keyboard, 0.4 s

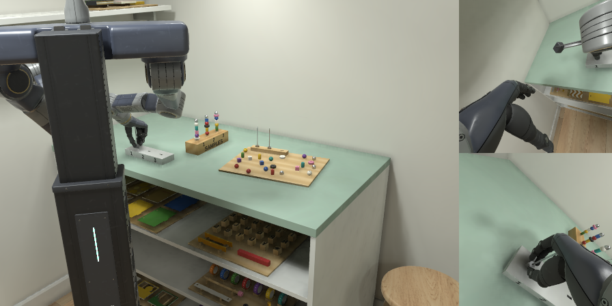R -408 632 1783, 3 100 4, 53 -5 85, 12, tips 15 34 124, 24 63 125, 6 59 125, -10 42 58, -22 41 53. L -642 465 1595, 0 100 0, 17 0 -99, 96, tips 15 12 123, 21 -106 124, 4 -106 125, -13 -107 122, -28 -104 102. Base. Camera 683, -1 36 93, 100 2 0

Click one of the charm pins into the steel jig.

R> a1 r6 w1 k2 e4 j2 x9 thumb 0 5 0 index 0 -6 0 middle 0 -5 0 ring 0 -2 9 little 1 -2 7
